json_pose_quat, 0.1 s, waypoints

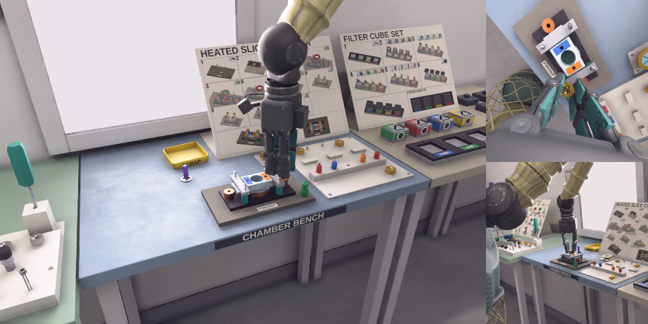R 546 -300 85, -1 -1 -100, 3 -100 1, 20. Base. Camera 298 285 440, 44 -76 -48, -87 -49 -2
{"arm": {"position": [0.546, -0.300, 0.085], "rotation": [0.003, 1.000, 0.013, -0.005], "gripper": 0.020}, "base": [0.000, 0.000, 0.000]}

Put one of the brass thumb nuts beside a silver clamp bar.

{"arm": {"position": [0.548, -0.300, 0.081], "gripper": 0.000}}
